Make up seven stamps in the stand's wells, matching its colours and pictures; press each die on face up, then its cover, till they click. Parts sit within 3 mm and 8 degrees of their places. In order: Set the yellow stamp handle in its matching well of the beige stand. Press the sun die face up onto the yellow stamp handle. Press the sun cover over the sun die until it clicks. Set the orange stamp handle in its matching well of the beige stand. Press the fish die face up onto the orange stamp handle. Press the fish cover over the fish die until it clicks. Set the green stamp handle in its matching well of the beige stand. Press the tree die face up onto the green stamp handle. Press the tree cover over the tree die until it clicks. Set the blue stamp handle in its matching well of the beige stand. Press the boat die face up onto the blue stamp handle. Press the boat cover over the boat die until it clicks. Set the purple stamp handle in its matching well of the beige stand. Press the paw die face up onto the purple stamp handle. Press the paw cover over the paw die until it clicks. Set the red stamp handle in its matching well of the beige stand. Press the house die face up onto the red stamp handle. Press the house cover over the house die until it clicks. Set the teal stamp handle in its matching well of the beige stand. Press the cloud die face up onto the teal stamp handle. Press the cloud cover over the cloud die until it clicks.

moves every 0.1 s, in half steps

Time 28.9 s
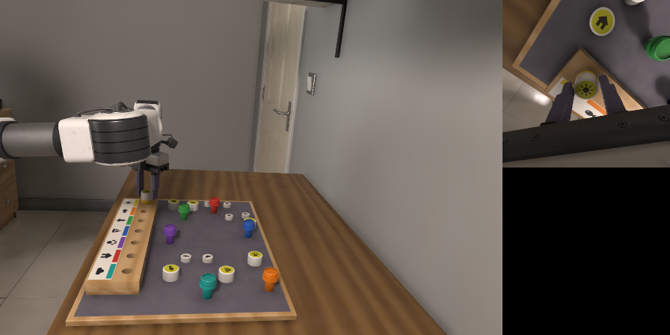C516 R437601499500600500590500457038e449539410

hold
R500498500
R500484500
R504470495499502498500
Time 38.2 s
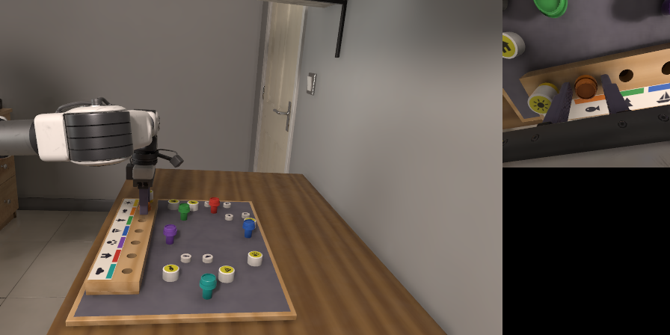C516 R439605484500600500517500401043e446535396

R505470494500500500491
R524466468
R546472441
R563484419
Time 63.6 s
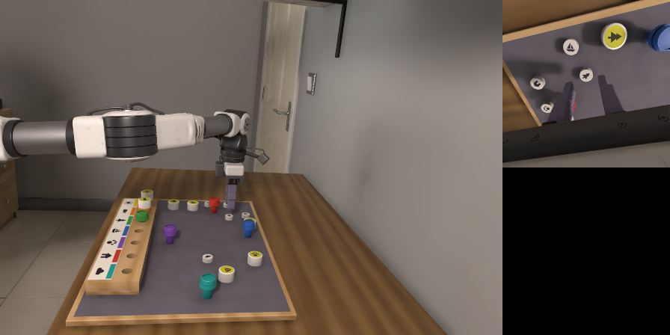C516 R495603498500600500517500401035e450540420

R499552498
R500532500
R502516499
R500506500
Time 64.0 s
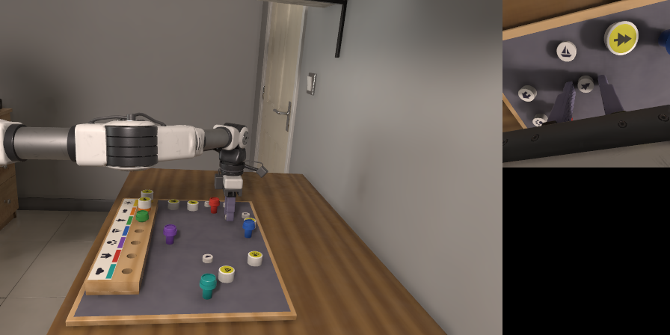C516 R495612498500600500517500401035e450544420

hold
R500498500500500500465
hold
hold
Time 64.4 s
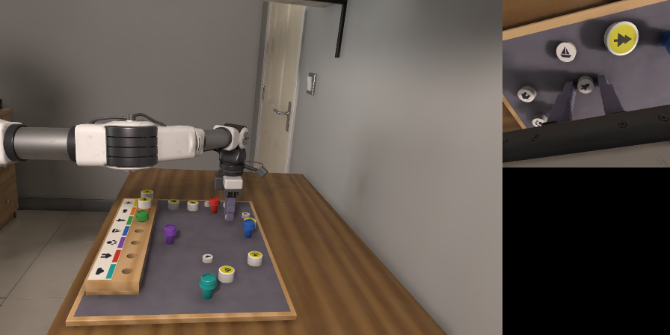C516 R495612498500600500517500401035e450544420

hold
hold
hold
R500498500
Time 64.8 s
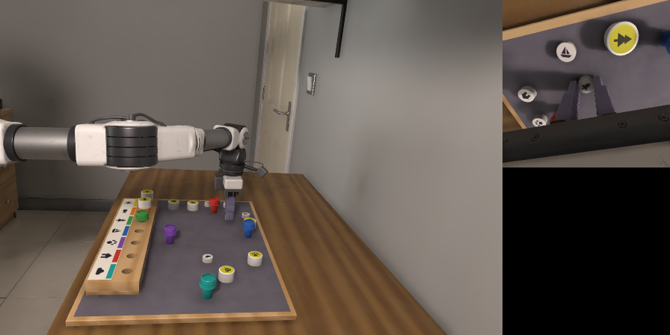C516 R495612498500600500517500401021e450544420

R500486500
R496468498
R481442491
R465426481
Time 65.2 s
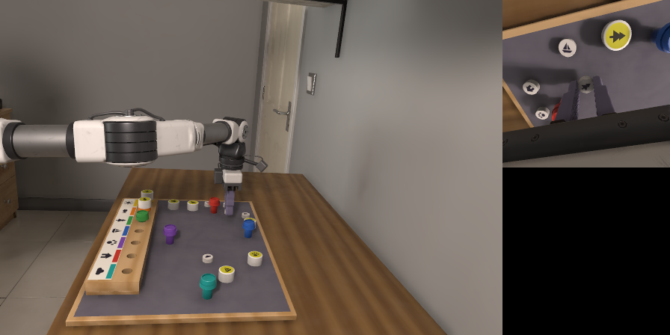C516 R493606497500600500517500401021e450541419

R441428468
R423446457
R408468450
R404486448
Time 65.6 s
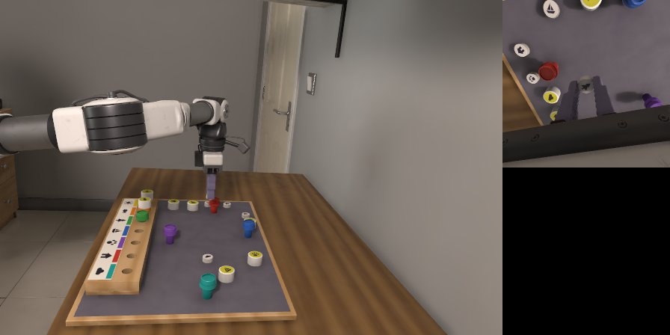C516 R479594490501600500517500401021e447533405

R401496447
R401500447
R400502445
R401502447
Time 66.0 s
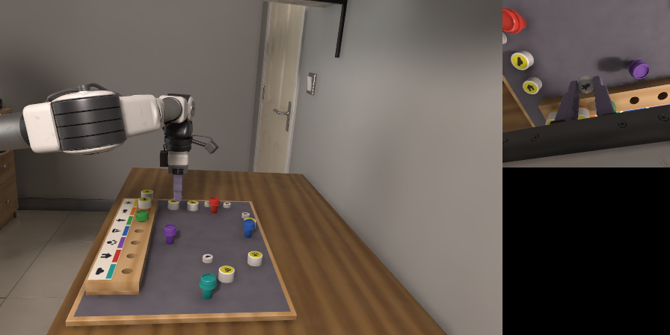C516 R459593479501600500517500401021e443529391

R411502453
R424502458
R446502469
R467500481
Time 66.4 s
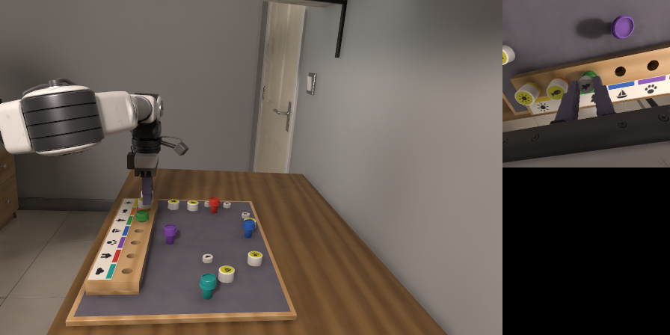C516 R443593471501600500517500401021e438528381

R485500493
R493502497
hold
R500500500
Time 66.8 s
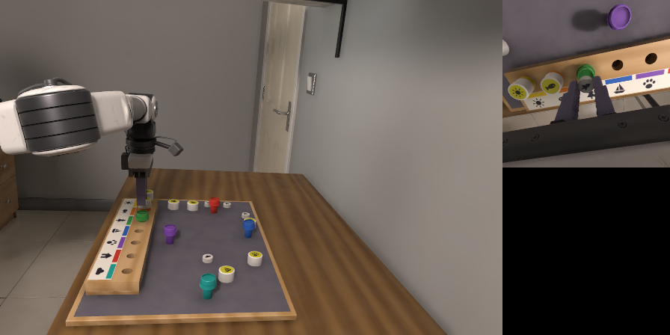C516 R441594470500600500517500401021e438528380

R501502502
R501518502
R500534500
R500534500
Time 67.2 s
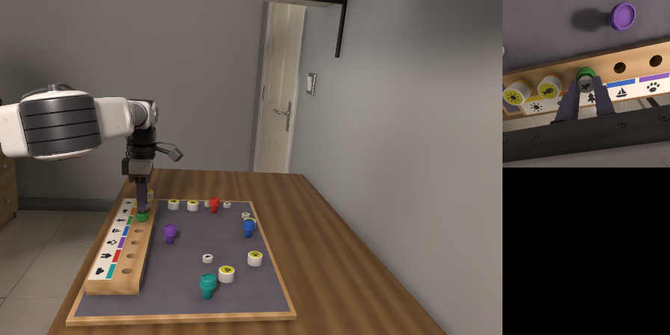C516 R441598470500600500517500401021e438529381

R500522500
R500516500
R500516500
R500522500
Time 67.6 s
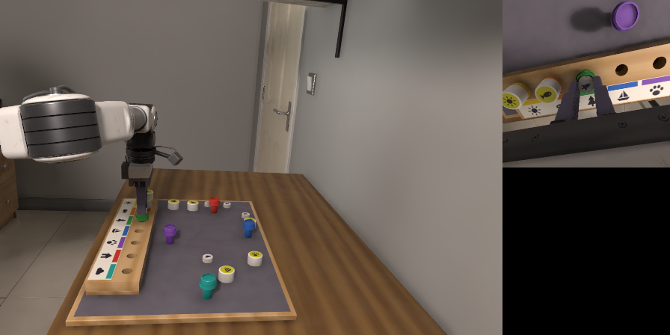C516 R441599470501600500517500401021e439530381

R500526500
hold
hold
R500516500500500503500
R500508500
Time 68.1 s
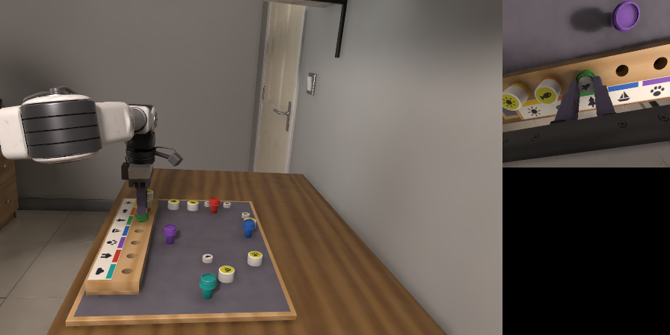C516 R441600470501600500517500401021e439531381

R500500500
R500494500
R499492498
hold
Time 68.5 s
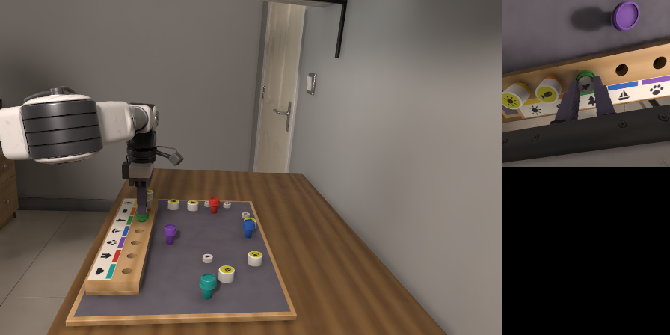C516 R441599470500600500517500401021e439530381

R500498500
hold
hold
R500504500
R500508500500500500514
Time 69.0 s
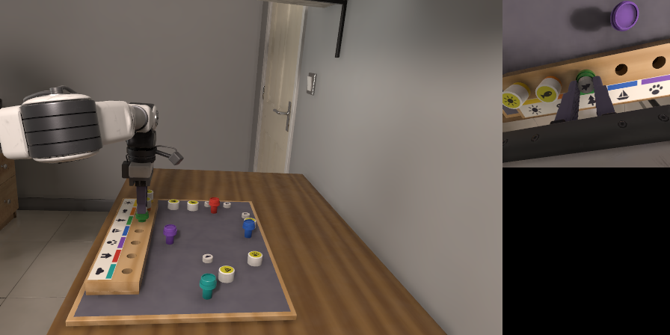C516 R441599470500600500517500401021e439530381

hold
hold
hold
R503498500500500500510
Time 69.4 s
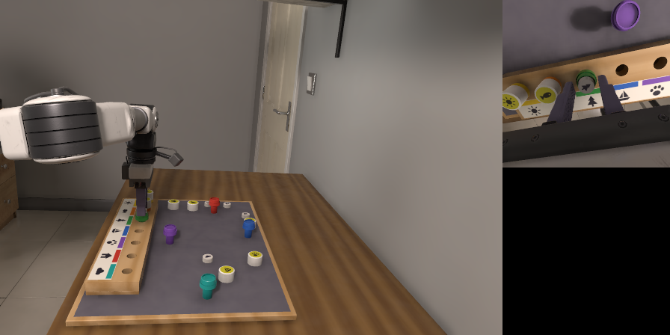C516 R441600470500600500517500401042e439531381

R511492502500498500500
R525484507500496500500
R555482515500492500500
R582484523500488500500
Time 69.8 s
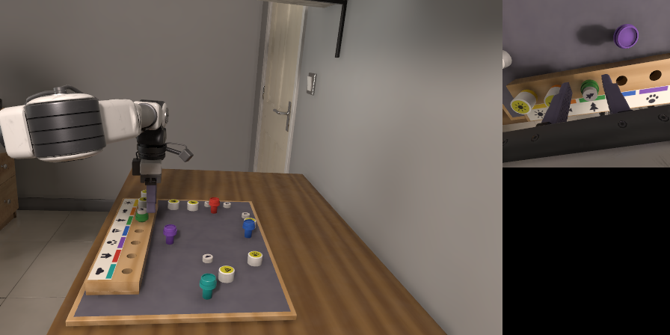C516 R449597472500600500521500402045e439530382

R601490529500486500500
R607496530499484498500
R608500532500484497500
R607502530500484497500
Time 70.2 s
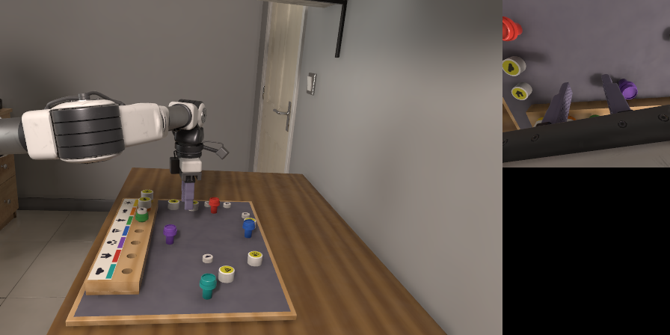C516 R471596478500600500531500405045e444533391

R608502529500484500500
R610504530500484500500
R610508530500484497500
R607510530500484497500
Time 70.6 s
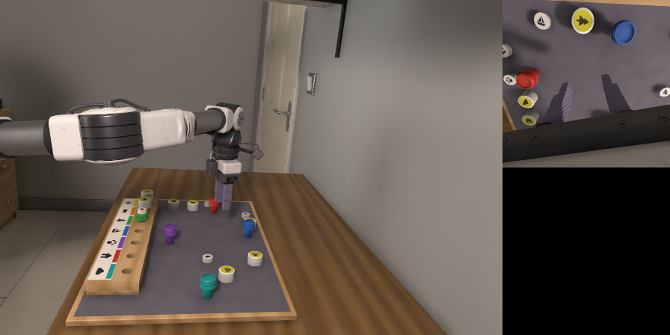C516 R493597483499600500542500409045e448536404

R597512527500486497500
R582510523500488497500
R560508516500490497500
R537504511499494498500
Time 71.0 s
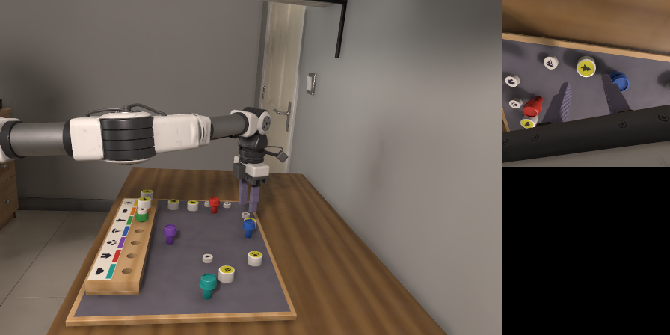C516 R507599487499600500549501413045e450540417

R518502505
R507500503
hold
hold
R500512500
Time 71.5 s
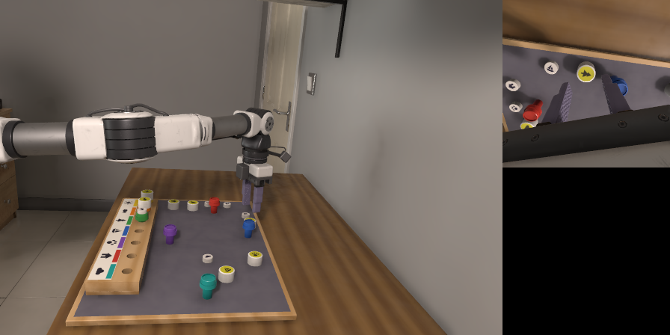C516 R509599488500600500550500413045e450540420

R500526500
R500546500
R501554502
R500548500
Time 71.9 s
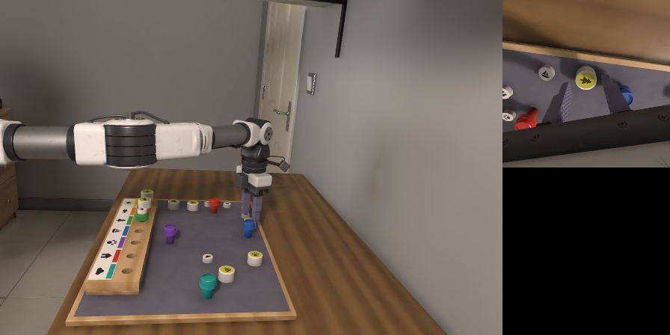C516 R509606487500600500549500413045e450544420

R500530500
R500514500
R500504500
hold
